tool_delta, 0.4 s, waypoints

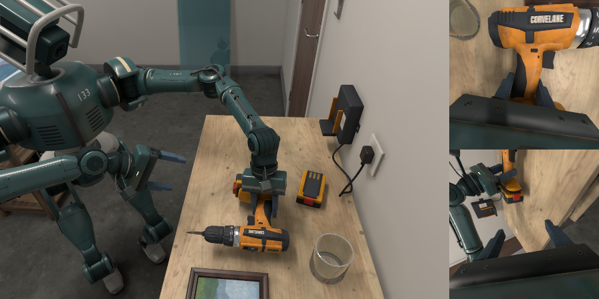R -154 547 544, 78 55 31, -48 84 -27, 83. L 90 641 485, 5 96 -27, -96 12 26, 43. Camera 695, -2 65 76, 100 3 0

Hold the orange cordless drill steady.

R513502517500499499500 L532529493482518486490
